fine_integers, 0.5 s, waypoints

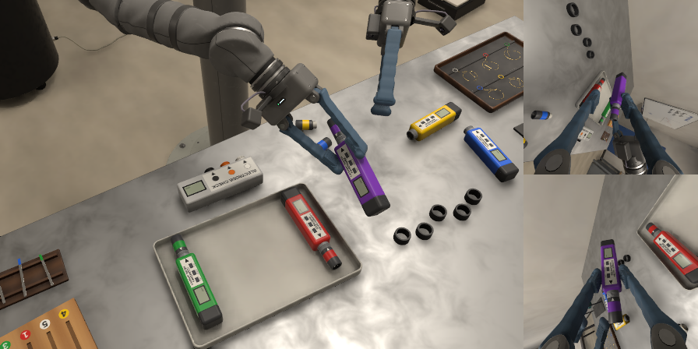R 749 178 967, 53 66 -53, -9 -58 -81, 34. L 656 258 993, 82 -25 -51, 47 -20 86, 44. Camera 1248 -18 1566, -62 7 -78, 11 99 0
74882,17766,96728,-21428,4106,-5701,3350,65608,25758,99322,18077,12601,7760,4436

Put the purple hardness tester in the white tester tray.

77769,7395,92728,-24153,243,-9508,0,66899,37691,93322,24901,11226,6732,4436
